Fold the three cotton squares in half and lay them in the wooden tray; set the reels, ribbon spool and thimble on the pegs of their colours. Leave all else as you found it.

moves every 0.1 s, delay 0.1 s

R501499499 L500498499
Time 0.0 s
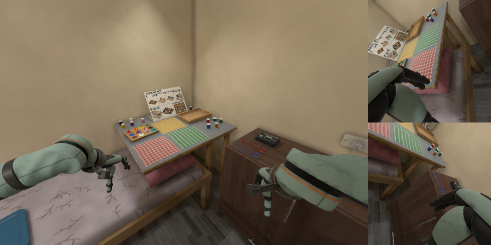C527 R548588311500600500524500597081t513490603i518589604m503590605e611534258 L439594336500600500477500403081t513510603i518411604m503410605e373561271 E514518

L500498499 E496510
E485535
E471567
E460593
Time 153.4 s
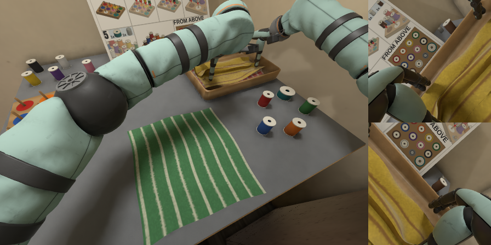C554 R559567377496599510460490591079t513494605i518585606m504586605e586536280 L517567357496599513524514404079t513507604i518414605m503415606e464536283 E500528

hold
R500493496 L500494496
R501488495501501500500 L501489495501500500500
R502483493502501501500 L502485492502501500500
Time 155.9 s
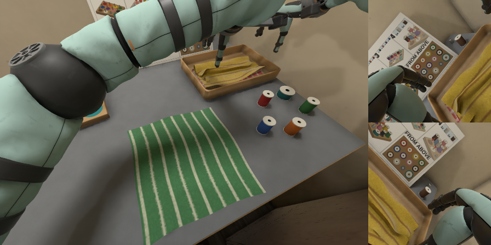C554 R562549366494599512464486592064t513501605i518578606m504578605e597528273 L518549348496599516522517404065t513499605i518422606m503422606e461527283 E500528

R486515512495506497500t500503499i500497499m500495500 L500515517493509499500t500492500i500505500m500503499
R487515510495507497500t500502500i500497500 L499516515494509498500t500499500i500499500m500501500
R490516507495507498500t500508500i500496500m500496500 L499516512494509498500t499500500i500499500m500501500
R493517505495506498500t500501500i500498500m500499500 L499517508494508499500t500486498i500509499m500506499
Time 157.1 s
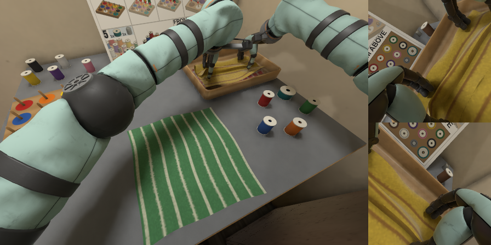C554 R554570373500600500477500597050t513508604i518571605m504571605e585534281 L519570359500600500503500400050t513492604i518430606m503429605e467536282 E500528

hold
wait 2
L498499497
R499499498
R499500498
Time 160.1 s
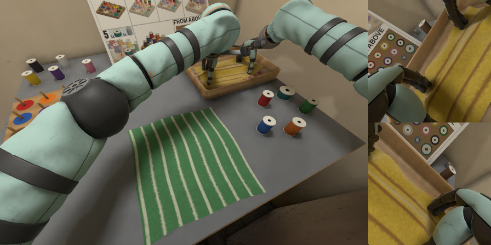C554 R555573372500600500477500597072t513495604i518579605m503581605e587536280 L519573358500600501503501400078t512507604i518417606m503416605e464539284 E500528

R500500496t500499500i500499500m500503500 L498501495t500496501i500502500m500501500
R499500497t500510502i500494501m500496501 L498500496t501482502i500509501m501508500
R499500497t501520502i500488501m500492500 L499500496t501468501i499518501m501514500
Rt501527501i500484500m500489500 Lt502461497i499524500m500516500
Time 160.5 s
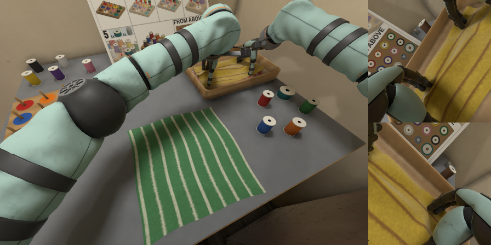C554 R555573371500600501477499597063t513501605i518575606m503580605e589536280 L519573357500600501503501400059t513494606i518424606m504421605e463539284 E500528

Rm500491500 Lt502474496i499517499
Rt501512498m500494500 Lt501484494i500519496m500516498
Rt500511496i500490498m500489499 Lt500495497i500514497m500517499
Rt500506498m500488500 Lt499502500i500508498m500511499
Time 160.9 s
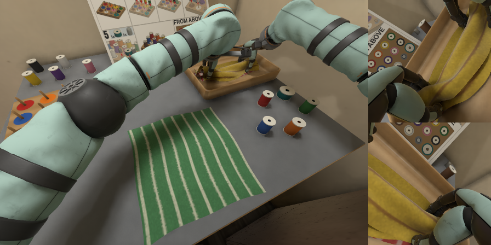C554 R555573371500600500476500597032t513520604i518562605m503569605e589536280 L519573356500600501503501400012t514467601i518444604m503440604e463539284 E500528

Rt500501500i500495500m500491500 Lt499506502i500501500m500505501
Rt500497500 Lt499506502
Rt500499500i500499500m500496500
Li500500501
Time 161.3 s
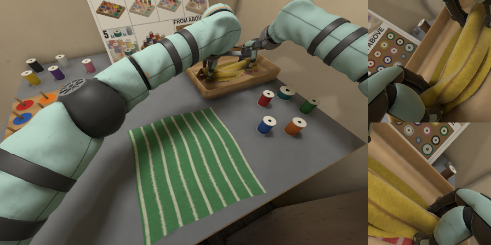C554 R555573371500600500476500597024t513521604i518556605m503560605e589536280 L519573356500600501503501400016t513473603i518446604m503444604e463539284 E500528

Ri500499500 Lt500502501
Rt500499500 Li500499501
Lt500502501
Ri500501500 Lm500502500
hold
Rt500499501
Ri500501501
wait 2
Rm500499500
Ri499500500m500499500
Lt500501500
hold
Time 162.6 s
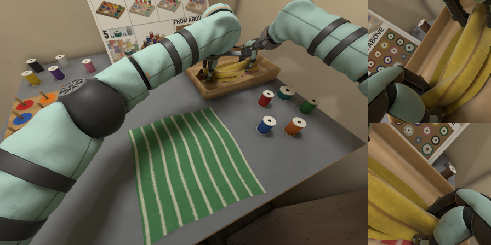C554 R555573371500600500476500597024t513520604i517556605m503558605e589536280 L519573356500600501503501400019t513477604i518446605m503445605e463539284 E500528

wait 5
Lt498514500i500486500m500487500
Lt496525501i500480502m500483502
Ri501500500 Lt496524500i500480501m500480503
Lt497519498i500484500m500479501
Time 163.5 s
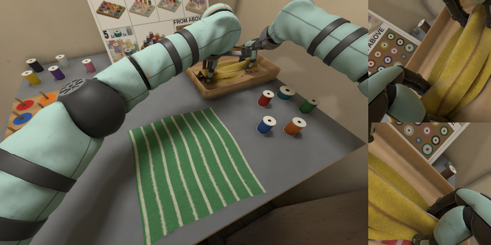C554 R555573371500600500476500597024t513520604i517556605m503558605e589536280 L519573356500600501503501400054t509497606i517430606m503431606e463539284 E500528

L498502499t498514497i500487499m500479499
Li500491499m500481498
Li500493500
Rt499500500 Li500494499
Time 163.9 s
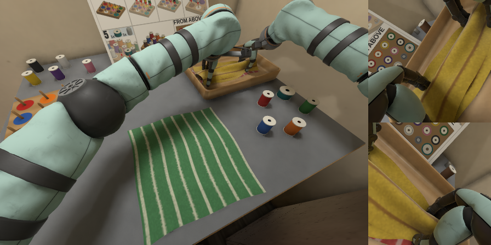C554 R555573371500600500477500597024t513520605i518556605m503558605e589536280 L519573356500600501503501400081t507511603i518416605m504410605e462539284 E500528

Li500494499
Li500494498
hold
hold
hold
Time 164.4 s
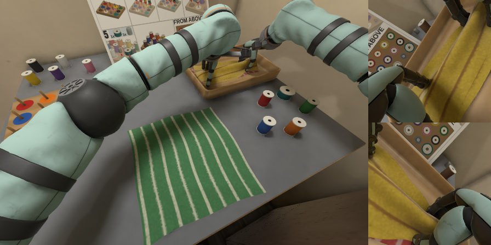C554 R555573371500600500477500597024t513520605i518556605m503558605e589536280 L519573356500600501503501400081t507511602i518409603m504408604e462539284 E500528

Rt498488500i500512501m500512501
Rt496478500i500520501m500518502
Rt496477500i499520501m500520503
Rt497482499i500516500m500521501
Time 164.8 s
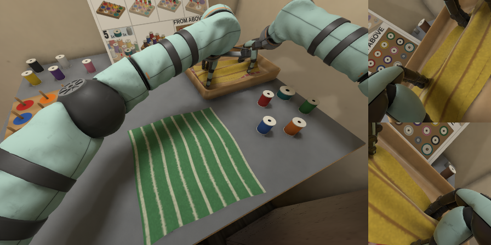C554 R555573371500600501477499597058t510501605i518572606m503571606e589536280 L519573356500600501503501400081t507511602i518408603m504408604e462539284 E500528

Rt498488497i500511499m500521499
Rt499493498i500509499m500517498
Ri500507499
Ri500506498m500504499
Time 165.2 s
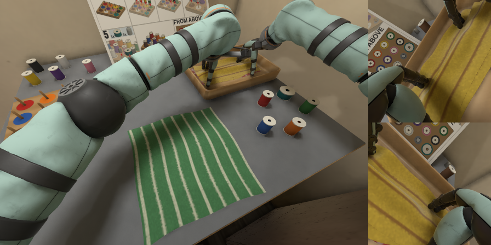C554 R555573371500600501477499597081t508489603i518585605m503591605e589536280 L519573356500600501503501400081t507511602i518408603m503408604e462539284 E500528

Ri500506498
hold
hold
R499491499 L498491498499501500500
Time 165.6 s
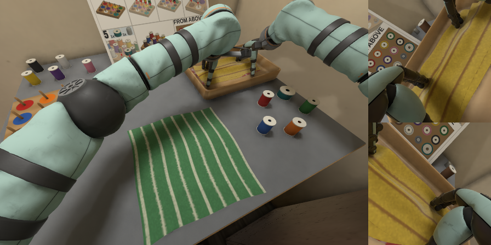C554 R555573371500600501477499597081t508489603i518591603m503592605e589536280 L519573356500600501503501400081t507511602i518408603m503408604e462539284 E500528

R499482499 L498481498
R499476498 L498477498
R499475497 L499476497
R499477498 L499477497
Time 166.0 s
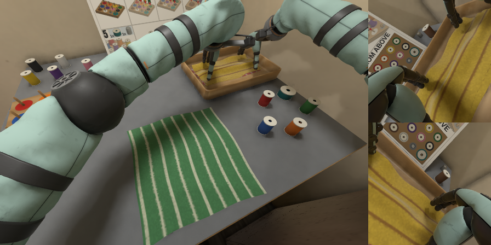C554 R555566371500600500477500597081t508489603i518591603m503593605e588533279 L519566356500600500502500400081t507511602i518408603m503408604e463535283 E500528

R499479499 L498479498
R499487499 L498487498
R499495498 L498495498
hold
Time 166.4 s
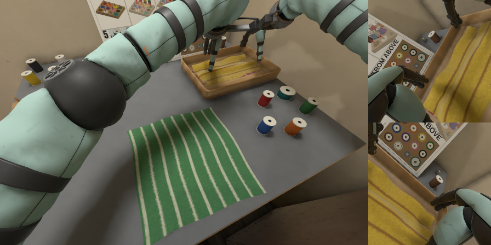C554 R555559371500600500476500597081t508489603i518591603m503593605e586529280 L519559356500600500502500400081t507511602i518408603m503408604e466531282 E500528

hold
R499498498
hold
hold
L498500497
